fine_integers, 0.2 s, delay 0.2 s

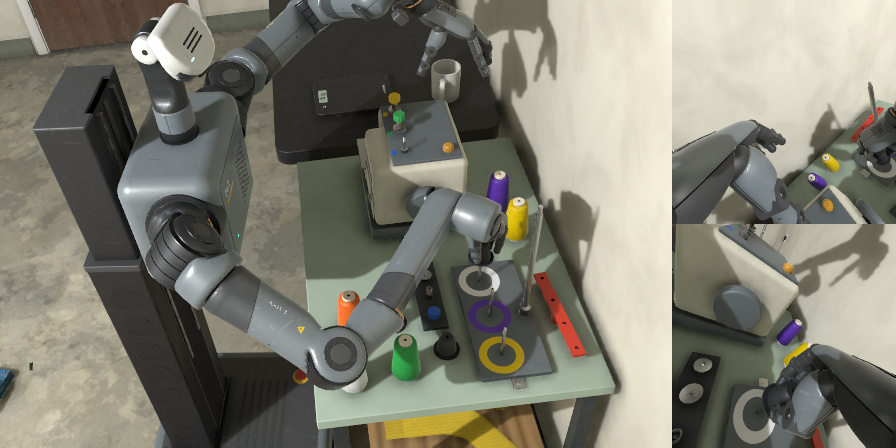R 588 19 96, 0 0 -100, 38 92 0, 26, tips 17 28 123, 26 69 125, 6 70 125, -14 62 121. L 538 210 405, 0 0 -100, -100 0 0, 96, tips 17 13 122, 29 -106 123, 6 -107 125, -18 -107 121. Camera 430 -995 1184, -9 71 -70, 100 4 -8
58832,1867,9553,6094,30790,-38,2558,1675,2758,12293,2553,6910,12471,560,7023,12489,-1394,6229,12122,53840,20992,40483,22215,-22190,-9,9600,1694,1269,12195,2906,-10599,12349,560,-10691,12459,-1799,-10702,12099

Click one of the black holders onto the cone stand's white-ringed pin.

58697,1904,8356,6083,30793,-29,1050,2272,6459,10595,2356,4340,11487,560,5356,11822,-1425,6274,12124,53787,20978,40520,22217,-22194,-6,9600,1694,1269,12195,2906,-10599,12349,560,-10691,12459,-1799,-10702,12099
